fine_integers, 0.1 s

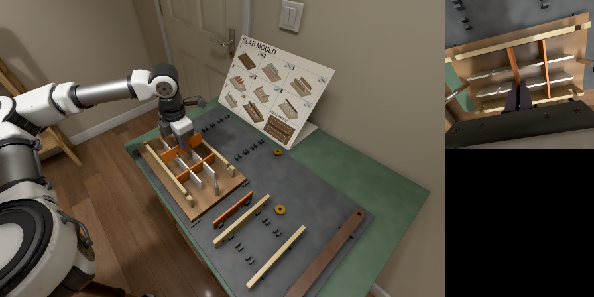R 585 201 119, 0 0 -100, 1 -100 0, 4. Base. Camera 412 -240 596, 40 53 -74, 77 -64 -4
58452,20126,11883,-31388,-94,17,384,0,0,0

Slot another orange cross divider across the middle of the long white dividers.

58536,20071,11183,-31455,-94,104,0,0,1,0
